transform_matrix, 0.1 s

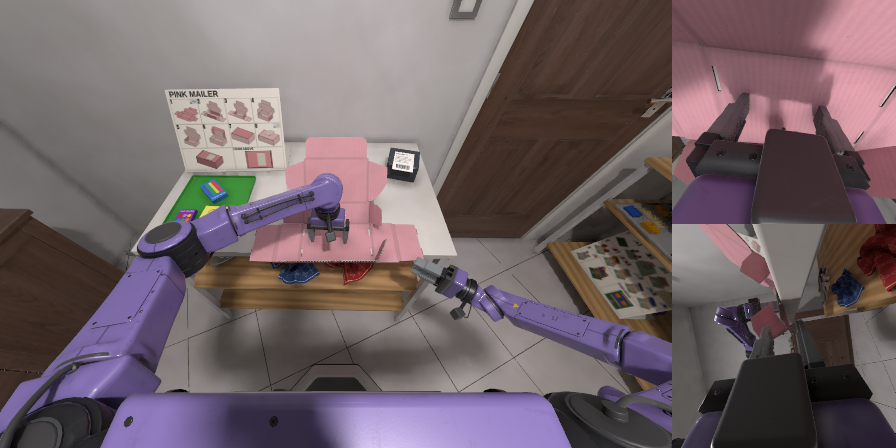R 436 -246 3, 54 84 -2, 1 -3 -100, 34. L 532 22 15, 0 0 -100, -8 -100 0, 94. Base. Head 0 52. Camera 123 -1 610, 62 0 -79, 0 -100 0
right matrix: 0.844 0.006 0.536 0.436 -0.536 -0.029 0.844 -0.246 0.020 -1.000 -0.021 0.003; gripper: 0.034
left matrix: 0.997 -0.076 0.005 0.532 -0.076 -0.997 -0.001 0.022 0.005 0.001 -1.000 0.015; gripper: 0.094
base: 0.000 0.000 0.000
head: -0.001 0.909

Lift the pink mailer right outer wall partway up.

right matrix: 0.841 0.003 0.542 0.457 -0.541 -0.035 0.840 -0.237 0.021 -0.999 -0.028 0.021
left matrix: 0.997 -0.076 -0.003 0.532 -0.076 -0.997 -0.001 0.023 -0.003 0.001 -1.000 0.003
